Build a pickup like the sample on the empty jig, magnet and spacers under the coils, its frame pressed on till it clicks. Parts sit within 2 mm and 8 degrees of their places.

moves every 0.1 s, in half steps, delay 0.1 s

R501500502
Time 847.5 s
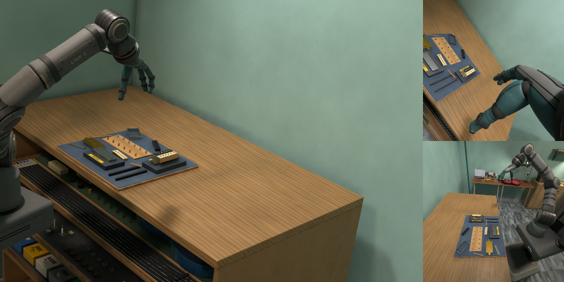C523 R467640639500600500557500582081t513490603i518589604m503590605e399636581

B500496497
B500485489
B500470479
B500456470
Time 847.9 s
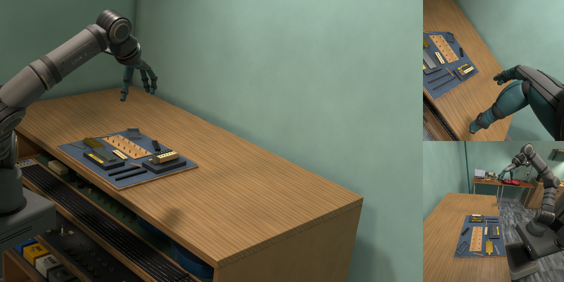C523 R470640635501600500558500581081t513490603i518589604m503590605e401637579

B499446463
B499441459
B499441459
B499446462
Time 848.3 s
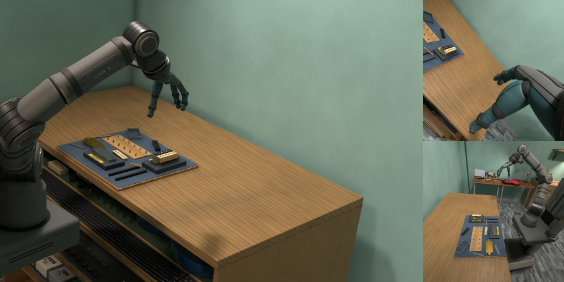C523 R491640609500600500567500574081t513490603i518589604m503590605e414637563

B499454467
B499465475
B500479486
hold
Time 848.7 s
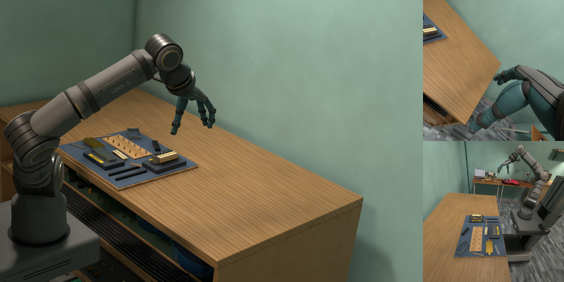C523 R505640588500600500573500568081t513490603i518589604m503590605e425637547

R498498507
hold
hold
hold
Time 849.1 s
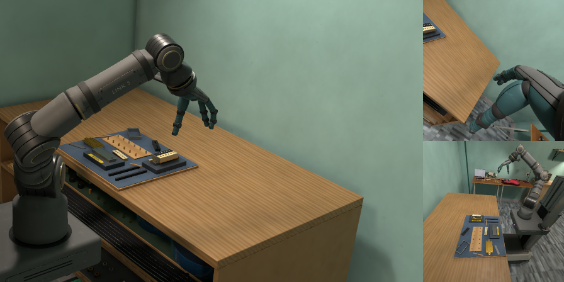C523 R505640588500600500573500568081t513490603i518589604m503590605e426636546

Ri499500500m500496500
Ri498500500m500476497
Ri496500500m501455480
Ri496500500m501456466
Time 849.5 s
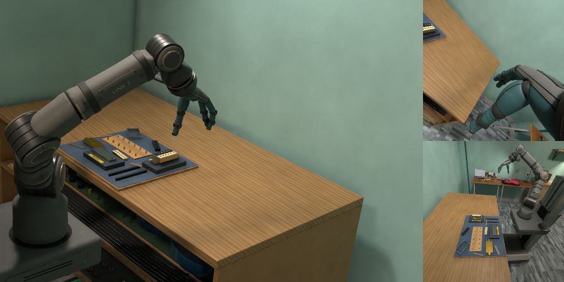C523 R505640588500600500573500568079t513490603i516589604m504573604e426637546

Rm501474463
Rm501491480
hold
Rm500499496
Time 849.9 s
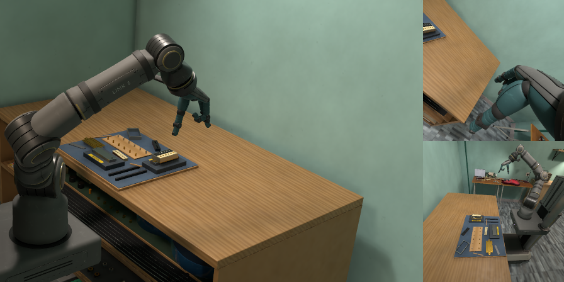C523 R505640588500600500573500568060t513490603i513588604m505537566e426636546

R501502504t500502501i500498501
R506514523t500507501i500493499m500500497
R511530549t500510499i500488494
R513538581t500512494i500487488
R511538605i500489488
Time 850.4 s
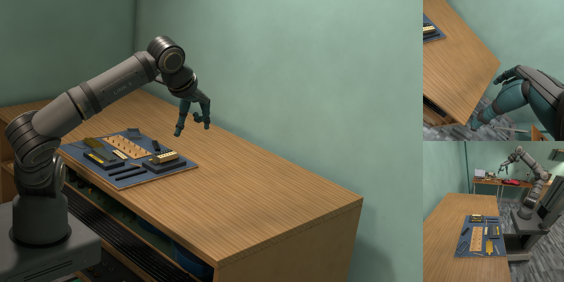C523 R506642591500600500574500568051t513495604i513579604m505537563e427636546

R505534619i500497494
R500532624t497498492i500497497e521474534
R490528625e522474537
R484526626502500501500t499499488
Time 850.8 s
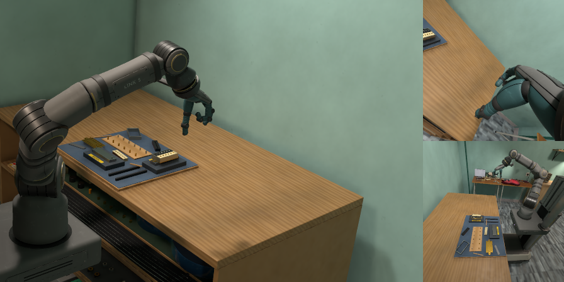C523 R507649612500600500574500568032t514508604i513569592m505537563e430632552

R475524625t499502493
R468524622t500504495
R462524620t500503498
R455524620t500502501i501496499m500500499e503472557
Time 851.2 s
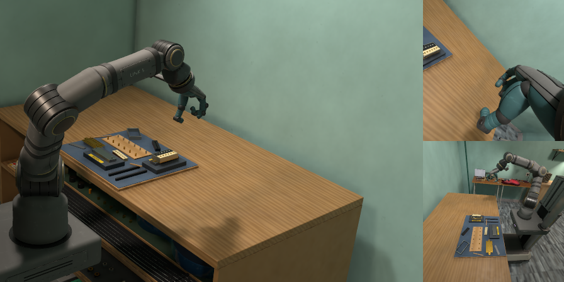C523 R503654635499600500574501568031t513509592i513567591m505537563e432626561

R448524615t500499501i499500500
R443524612t500501499i500501500
R438526608
R435526604m500500501
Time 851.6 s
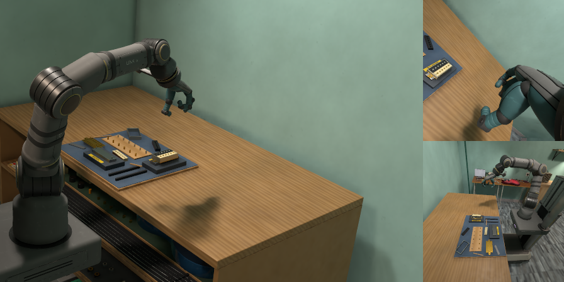C523 R493659657499600500574501568029t513510592i513566591m505537562e432620573

R429528600502498501500
R424528597
R421530593
R417532591
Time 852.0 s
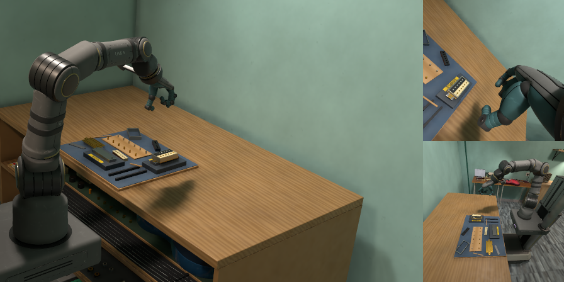C523 R480664676499600501573500568028t513511590i513567591m505537563e428616586

R415536585
R412538581
R411542578502500501500
R408546574
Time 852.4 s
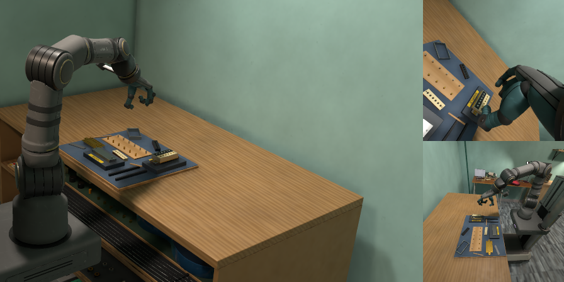C523 R464671693499600501573500568028t513511590i513567591m505537563e422615598

R408552568
R409558564e454514560
R416568558
R419576555
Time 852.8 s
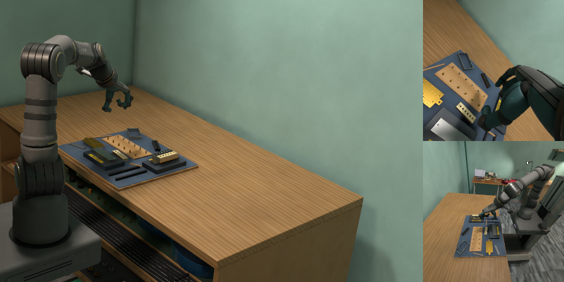C523 R446681706498600501573501568028t513511590i513567591m505537563e415617610

R431590545
R441598536502500501500
R459598523
R476590513
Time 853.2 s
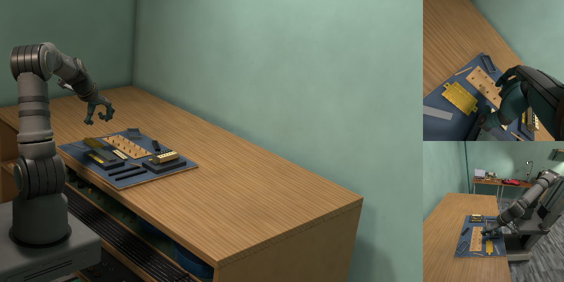C523 R432697715498600501573500568028t513511590i513567591m505537563e406623622

R491560505
hold
R502504499
hold
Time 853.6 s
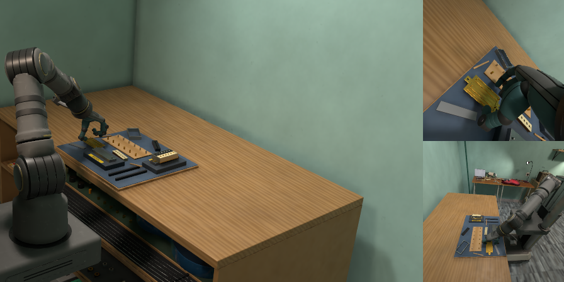C523 R429709717498600502573500568028t513511590i513567591m505537563e402626627

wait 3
R504498499
hold
R504498499
hold
hold
R498506507
R493516514502502499500
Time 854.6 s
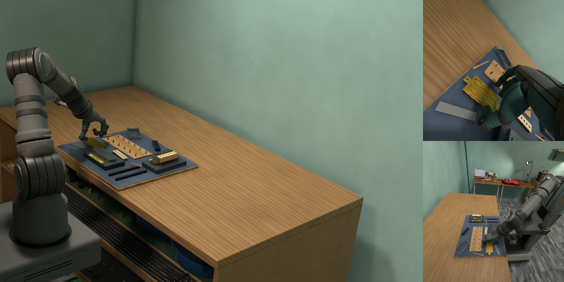C523 R429709717498600502573500568028t513511590i513567591m505537563e402626627

R493524512
R497526505
R502518499
hold
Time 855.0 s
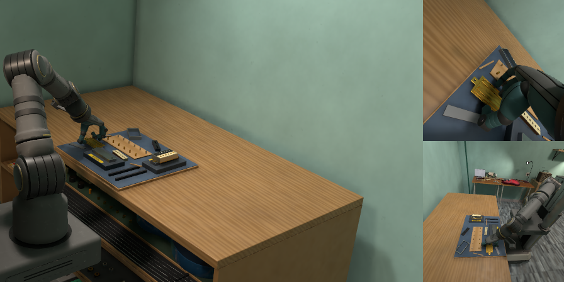C523 R428714719498600503574499567028t513511590i513567591m505537563e400629630

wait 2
Rt500502500i500497500
Rt500505500i500495500
R502500499i499500500
Ri500502500
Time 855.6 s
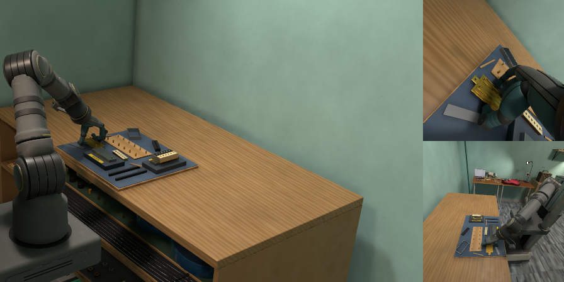C523 R428714719498600503574499567025t513513590i513565591m505537563e400629630

Rt500499500i500498500
R502500499t500501499i501495499m500500498
Ri501494499m500500497
R502498499t500503500
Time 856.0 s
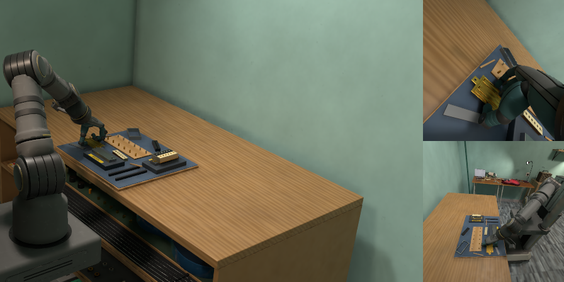C523 R428714719498600503574499567023t513515590i514564591m505537562e400629631

R501494498m500500497
R501486498
R502480499t501504500m500500497
R502484499t501504499i500497500
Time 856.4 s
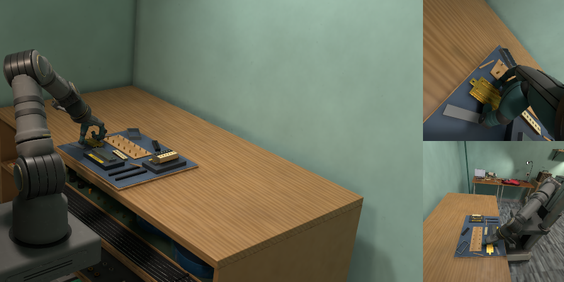C523 R428713719498600503574499567022t513515591i514563591m505537558e400629630

hold
Ri500496500
Ri501495499
R502498499t500505499i501494498m500500499
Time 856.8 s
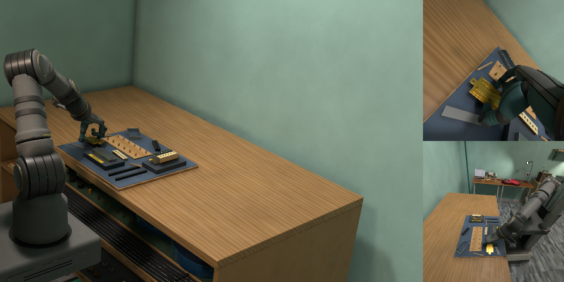C523 R428712719498600503574499567022t514516591i513563592m505537557e401628629

R503494495t500506499i501493498m500500498
R511478478
R521460455
R534458425t500507498i501493498m500501498
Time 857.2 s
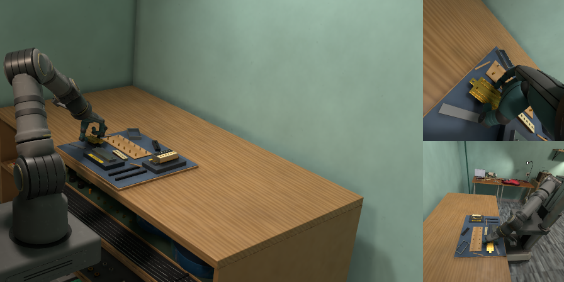C523 R429709717498600503574499567021t513516591i514561592m505537555e401627628

R541468404499500502500
R544484395
R544496399
R537508415
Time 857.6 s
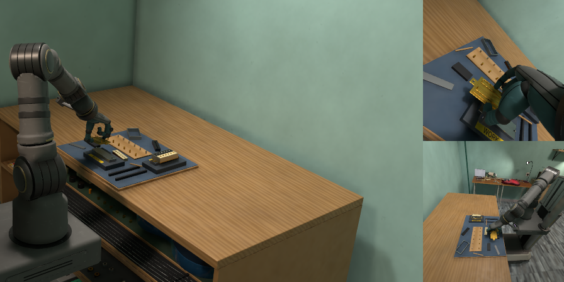C523 R436704700497600503574500567021t513516591i514561592m505538553e409619613

R527518437
R515518463
R506514484
hold
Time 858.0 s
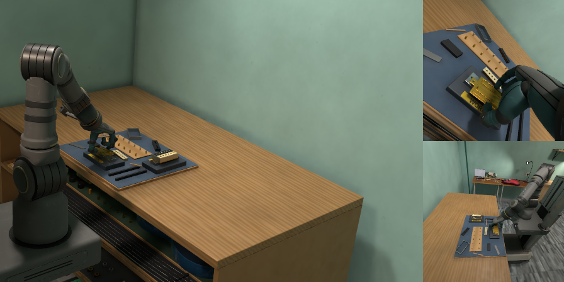C523 R440707689497600503574500568021t513516591i514561592m505538553e418616604

hold
R502500499
hold
hold
R505494511511500510500
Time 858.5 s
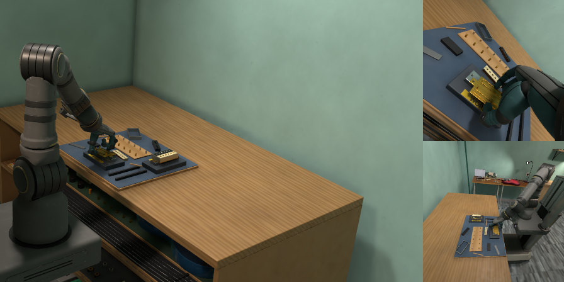C523 R440707689497600503574500567021t513516591i514561592m505538553e417616604

R507490519519498516500
R507492517518498514500
hold
hold
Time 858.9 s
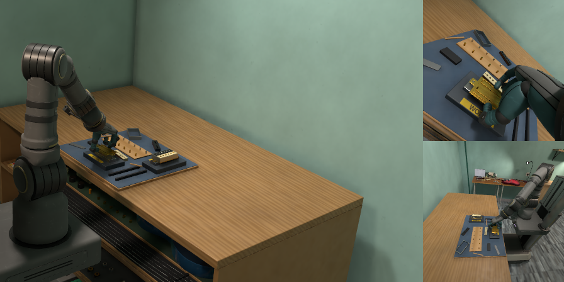C523 R441706692490599512573499568021t513516591i514561592m505538553e419616603

hold
hold
R502502501500502500500
R501504502502502501500
R501506502
